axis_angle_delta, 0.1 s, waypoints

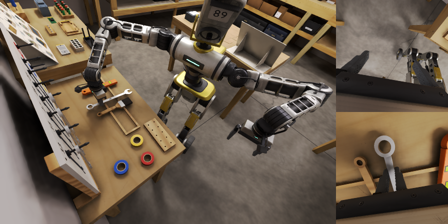R 446 -355 30, 1 0 -100, -26 -97 0, 15. L 286 391 212, 0 0 -100, 0 -100 0, 110. Base. Camera 752 215 760, -56 -25 -79, -57 81 16

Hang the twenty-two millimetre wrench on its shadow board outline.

right position: 0.3 0.1 2.6; rotation: 0.05 1.00 -0.04 0.9; gripper: 0.0
left position: 0.0 0.0 0.0
base: 0.0 0.0 0.0
